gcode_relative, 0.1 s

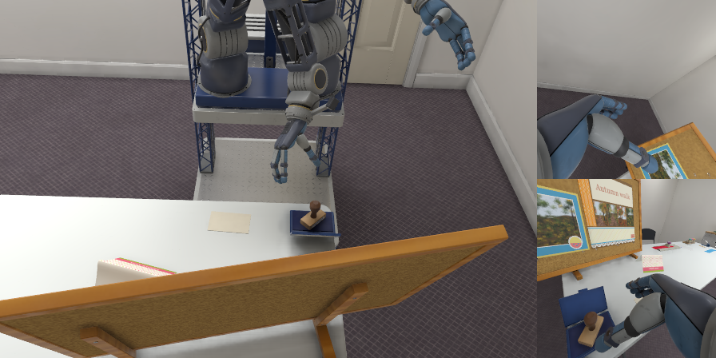R 624 73 142, 52 36 -77, 57 -82 0, 81, tips 12 -10 103, 18 88 104, 3 89 105, -11 90 103. L 589 330 455, 95 -29 -13, -21 -88 42, 81, tips 13 10 103, 18 -89 104, 3 -89 105, -11 -90 102. Camera 1388 -16 904, -69 2 -72, -1 100 3

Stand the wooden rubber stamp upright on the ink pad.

T1 G91 G1 X-6.4 Y-9.3 Z14.3
